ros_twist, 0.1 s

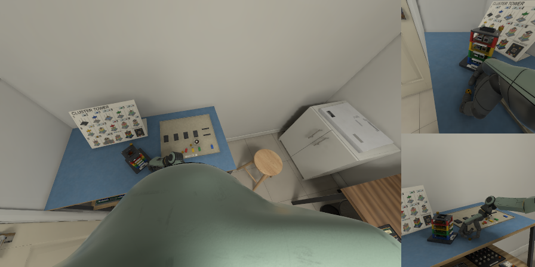R 412 247 7, -33 34 -88, 70 72 2, 14, tips 22 33 129, 23 80 130, 8 52 90, -14 48 80. Base. Camera 98 -14 941, 52 -11 -85, -20 -98 0

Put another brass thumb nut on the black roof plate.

twist: {linear: {x: -0.006, y: -0.001, z: -0.020}, angular: {x: 0.00, y: 0.00, z: 0.00}}
gripper: {position: 0.014}
thumb: {thumb_x: 0.000, thumb_y: 0.000, thumb_z: 0.000}
index: {index_x: 0.000, index_y: 0.000, index_z: 0.000}
middle: {middle_x: 0.000, middle_y: 0.000, middle_z: 0.000}
ring: {ring_x: 0.000, ring_y: 0.000, ring_z: 0.000}
cmd_vel: {linear: {x: 0.000, y: 0.000}, angular: {z: 0.00}}
